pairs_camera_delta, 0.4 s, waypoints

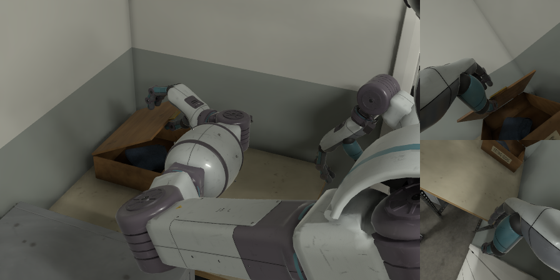R 350 95 1505, 26 87 41, -84 0 54, 59, tips 21 18 153, 30 98 154, 6 98 155. L -123 -69 1510, -59 27 76, 50 86 8, 44, tips 21 -25 153, 30 -90 154, 6 -90 154. Base. Camera 1772, 1 -83 -55

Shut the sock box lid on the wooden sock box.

R: position x=-1 y=-1 z=+0 rotation rx=+0.3 ry=+0.3 rz=+0.6 grip=+1 thumb thumb_x=+0 thumb_y=+0 thumb_z=+0 middle middle_x=+0 middle_y=+0 middle_z=+0 | L: position x=+39 y=+25 z=+29 rotation rx=+0.0 ry=+0.6 rz=-0.1 grip=-1 thumb thumb_x=+0 thumb_y=-1 thumb_z=+0 middle middle_x=+0 middle_y=+0 middle_z=+0 | base forward=+0 left=+0 turn_left=+0.0
